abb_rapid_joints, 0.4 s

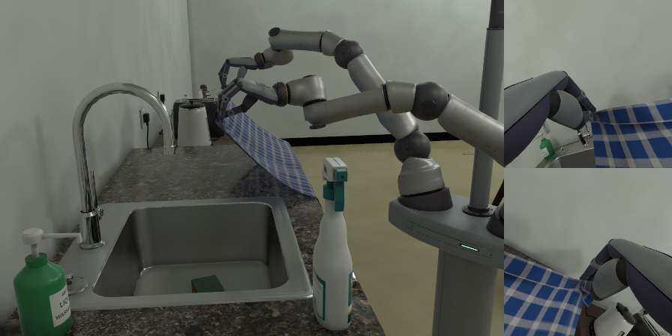R joints 68 16 53 45 37 -56, 310 -854 1150, 43 -35 -83, 64 -53 56, 0, tips 16 40 136, 22 52 137, 6 53 138, -12 53 134. L joints -49 67 54 -124 31 121, 628 -372 1151, 66 -39 -64, -62 20 -76, 0, tips 14 -44 136, 23 -55 138, 5 -52 135, -12 -53 133. Camera 1336 766 1387, -55 -78 -28, -81 58 -3
T_ROB_R: MoveAbsJ [67.8,15.5,53.0,44.8,36.6,-56.5], vmax, fine, tool0;
T_ROB_R: g_MoveTo 0.0;
T_ROB_R: Set_thumb [15.8,39.7,135.8];
T_ROB_R: Set_index [22.4,51.9,136.9];
T_ROB_R: Set_middle [5.5,52.8,137.6];
T_ROB_R: Set_ring [-11.9,53.0,133.7];
T_ROB_L: MoveAbsJ [-48.8,66.7,54.0,-123.7,30.6,121.2], vmax, fine, tool0;
T_ROB_L: g_MoveTo 0.0;
T_ROB_L: Set_thumb [14.0,-44.2,135.7];
T_ROB_L: Set_index [22.7,-54.9,138.1];
T_ROB_L: Set_middle [5.5,-52.2,135.1];
T_ROB_L: Set_ring [-11.9,-52.5,133.4];

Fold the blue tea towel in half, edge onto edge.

T_ROB_R: MoveAbsJ [70.1,13.9,49.5,51.3,39.6,-59.3], vmax, fine, tool0;
T_ROB_R: Set_thumb [20.8,74.0,119.4];
T_ROB_R: Set_index [20.4,31.3,126.2];
T_ROB_R: Set_middle [5.5,41.3,130.8];
T_ROB_R: Set_ring [-12.5,53.7,133.7];
T_ROB_L: MoveAbsJ [-49.3,64.3,52.1,-123.8,28.9,119.8], vmax, fine, tool0;
T_ROB_L: Set_thumb [21.4,-77.6,118.4];
T_ROB_L: Set_index [20.8,-30.6,126.2];
T_ROB_L: Set_middle [5.5,-47.4,132.2];
T_ROB_L: Set_ring [-12.4,-52.5,133.4];
